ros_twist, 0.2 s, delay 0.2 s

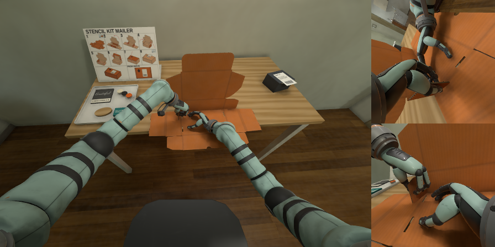R 546 -21 796, 10 84 -53, 99 -5 10, 59, tips 13 5 104, 18 76 105, 3 77 105. L 573 24 817, 20 14 -97, -8 99 12, 0, tips 12 -25 106, 18 -34 96, 4 -38 93. Base. Head 0 46. Camera 142 0 1338, 58 0 -81, 0 -100 0

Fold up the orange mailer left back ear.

right_twist: {linear: {x: 0.002, y: 0.000, z: -0.002}, angular: {x: 0.00, y: 0.00, z: 0.00}}
right_gripper: {position: 0.063}
right_thumb: {thumb_x: 0.000, thumb_y: 0.000, thumb_z: 0.000}
right_index: {index_x: 0.000, index_y: 0.000, index_z: 0.000}
right_middle: {middle_x: 0.000, middle_y: 0.000, middle_z: 0.000}
left_twist: {linear: {x: -0.014, y: -0.009, z: -0.027}, angular: {x: 0.24, y: 0.07, z: 0.07}}
left_gripper: {position: 0.000}
left_thumb: {thumb_x: 0.000, thumb_y: 0.000, thumb_z: 0.000}
left_index: {index_x: 0.000, index_y: 0.000, index_z: 0.000}
left_middle: {middle_x: 0.000, middle_y: 0.000, middle_z: 0.000}
cmd_vel: {linear: {x: 0.000, y: 0.000}, angular: {z: 0.00}}
head: {pan: 0.00, tilt: 0.00}
